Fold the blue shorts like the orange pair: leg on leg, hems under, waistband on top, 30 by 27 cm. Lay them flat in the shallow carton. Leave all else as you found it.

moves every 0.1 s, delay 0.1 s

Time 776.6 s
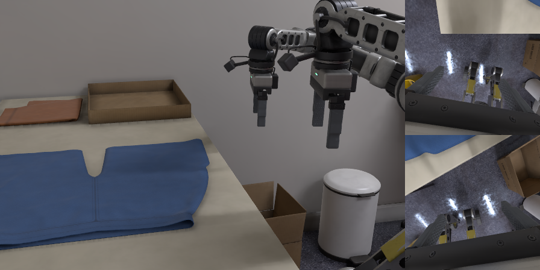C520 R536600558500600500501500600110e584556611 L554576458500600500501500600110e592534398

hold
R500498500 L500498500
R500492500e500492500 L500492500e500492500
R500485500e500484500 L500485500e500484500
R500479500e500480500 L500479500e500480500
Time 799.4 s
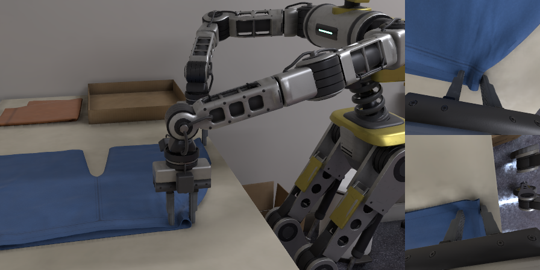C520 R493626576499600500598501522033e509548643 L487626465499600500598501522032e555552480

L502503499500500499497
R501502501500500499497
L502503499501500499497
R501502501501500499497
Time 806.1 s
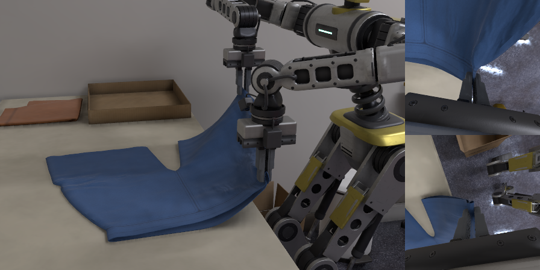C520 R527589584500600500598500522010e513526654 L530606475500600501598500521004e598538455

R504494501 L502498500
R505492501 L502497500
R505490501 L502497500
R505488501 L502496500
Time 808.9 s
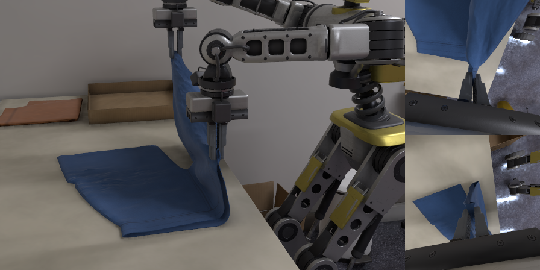C520 R479560570500600500598500522010e512519633 L504590467500600500598500521004e576532464

hold
hold
hold
hold
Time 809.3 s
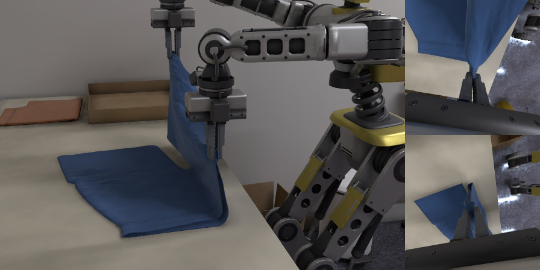C520 R478560570500600500598500522010e512519632 L503590467500600500598500521004e575532464

hold
hold
hold
hold
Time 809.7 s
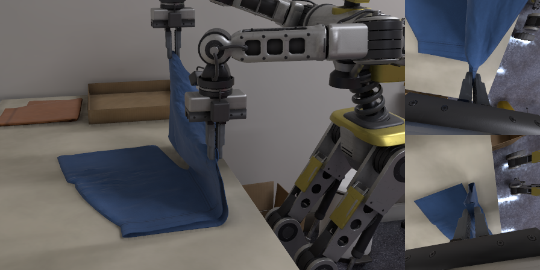C520 R478560570500600500598500522010e512519632 L503590467500600500598500521004e575532464

hold
hold
hold
hold
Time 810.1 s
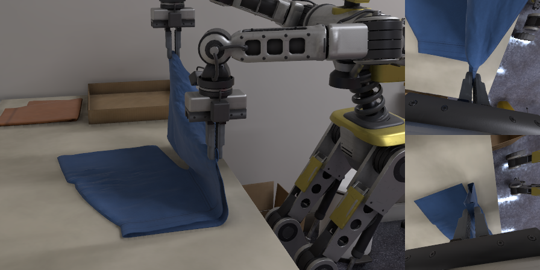C520 R478560570500600500598500522010e512519632 L503590467500600500598500521004e575532464

hold
hold
hold
hold
R501500501 L501500500 B501500500
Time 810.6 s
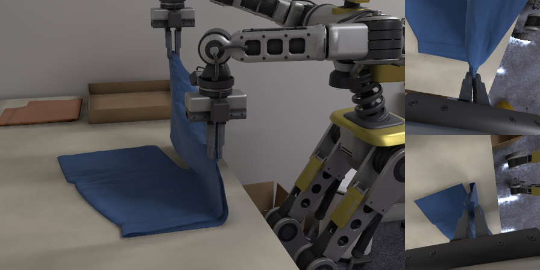C520 R478560570500600500598500522010e512519632 L503590467500600500598500521004e575532464

R503500501 L503500501 B503500500
R505499501 L505500501 B505500500
R507499502 L507500502 B508500500
R509500503 L509500502e510497496 B509500500
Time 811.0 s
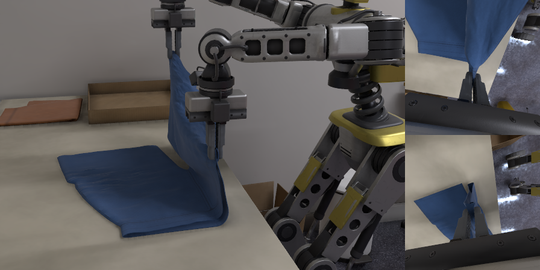C520 R478560570500600500598500522010e511519632 L503590467500600500598500521004e575532463

R510500503 L510500503e510496496 B511500500
R512500503 L512500503 B512500500
R513500504 L513500503 B513500500
R514500504 L515500504 B514500500
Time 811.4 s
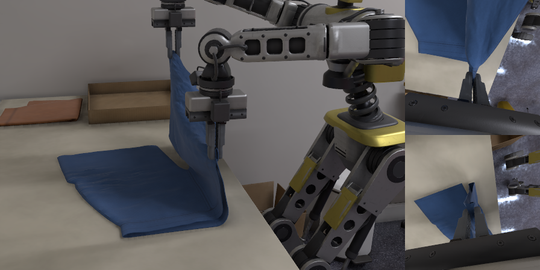C520 R478560570500600500598500522010e507518635 L503590467500600500598500521004e575531460

R514499504 L515499504 B515500499
R515500504 L515500504 B516500499
R515500505 L515500504 B516500500
R515499504 L515500504 B515500500
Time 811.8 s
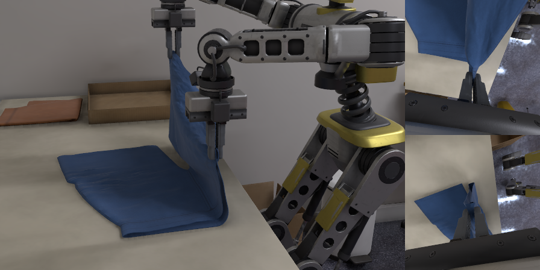C520 R478560570500600500598500522010e501518637 L503590467500600500598500521004e575532456

R515499504 L514500504 B514500500
R514500504e503496508 L514499504 B514500500
R512500504 L513499503 B513500500
R511500503 L512500503 B512500500
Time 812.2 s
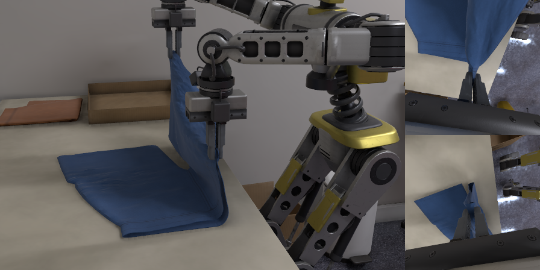C520 R478560570500600500598500522010e495517639 L504590467500600500598500521004e574533452

R510499503 L510500502 B511500500
R509499502 L508500502 B509500500
R507500502 L507500502e507497499 B507500500
R505500501 L505499502 B505500500
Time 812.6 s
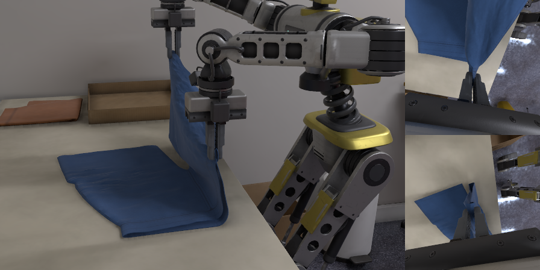C520 R478560570500600500598500522010e491516640 L503590467500600500598500521004e574534450

R503500501 L503500501
B501500500
R502499501 L502500500
L502500500 B502500500
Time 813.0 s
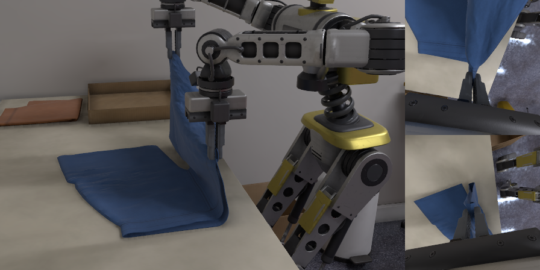C520 R478560570500600500598500522010e490516641 L503590467500600500598500521004e573533449

R502500501 L502499500 B503500500
R503500501 L503499501 B503500500
R504500501 L504500501 B504500500
R505499501 L505500501 B505500500
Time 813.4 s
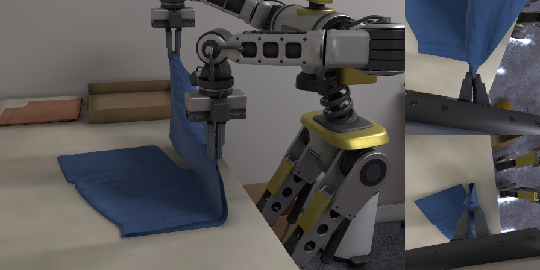C520 R478560570500600500598500522010e489516641 L503590467500600500598500521004e573533449

R505500501 L505500501 B506500500
R506500502 L506500502 B507500500
R508500502 L508500502 B507500500
R508500502 L508500502 B508500500
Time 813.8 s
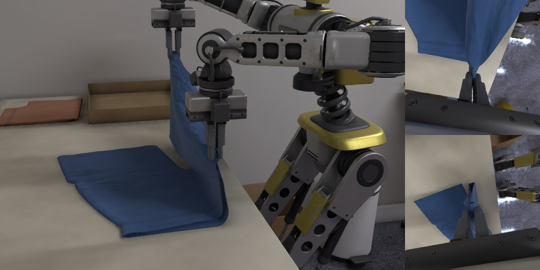C520 R478560570500600500598500522010e487516641 L504590467500600500598500521004e573534448

R508499503 L508500502 B508500500
R508500503 L508500502 B509500500
R509500503 L510499502 B509500500
R510500502 L510499502 B510500499
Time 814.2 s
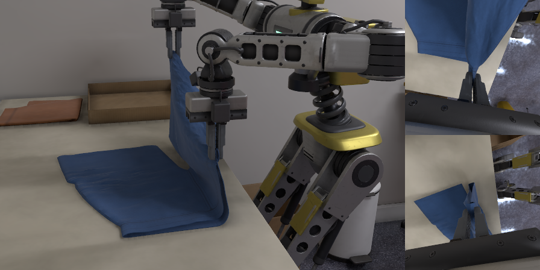C520 R478560570500600500598500522010e484515642 L504590467500600500598500521004e573535446

R510499502 L510500503 B510500499
R510499503 L510500503 B510500500
R510500503 L510500503 B510500500
R511500503 L510500503 B511500500
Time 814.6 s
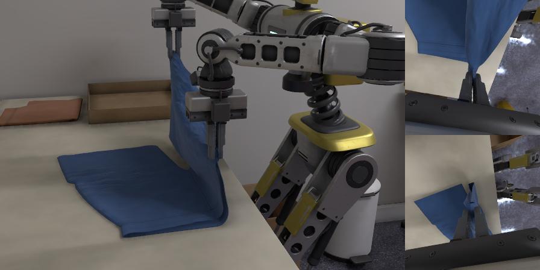C520 R478560571500600500598500522010e480515642 L504590467500600500598500521004e572536445

R510500503 L510500503 B511500500
R510500503 L510500502 B511500500
R510500503 L511500502 B510500500
R510500502 L510500503 B510500500
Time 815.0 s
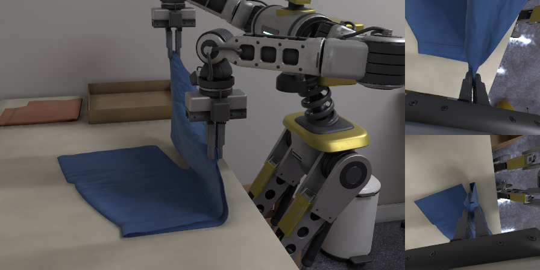C520 R478560571500600500598500522010e476515642 L503590467500600500598500521004e572538443

R510500502 L509500503 B509500500
R509499503 L509500502 B509500500
R508499503 L509500502 B509500500
R508500502 L508500502 B508500500
